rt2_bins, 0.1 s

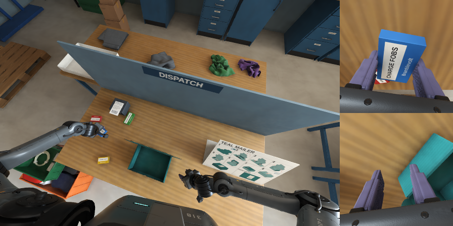R 130 -97 924, 5 33 -94, -60 77 24, 44. L 306 567 875, 15 31 -94, -90 43 0, 56. Base. Head 10 69. Camera 215 10 1721, 36 6 -93, 18 -98 0

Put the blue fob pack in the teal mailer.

0 128 128 128 128 128 128 135 123 120 134 128 128 122 131 128 128 128 128 128
